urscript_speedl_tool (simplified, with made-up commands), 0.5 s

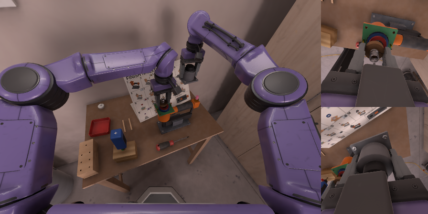R 144 331 514, 0 100 0, 98 0 20, 65. L 11 384 367, 0 100 0, 93 0 36, 40. Base. Head 0 49. Camera 622, 0 76 66, 100 0 0

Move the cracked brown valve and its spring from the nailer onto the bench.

right: speedl(in_tool([0.000, 0.000, 0.000, 0.00, 0.00, 0.00]), a=5)
right: rq_move(105)
left: speedl(in_tool([0.004, -0.189, 0.086, 0.00, 0.00, 0.00]), a=5)
left: rq_move(173)
set_base([0.000, 0.000, 0.000])
set_head([0.00, 0.00])
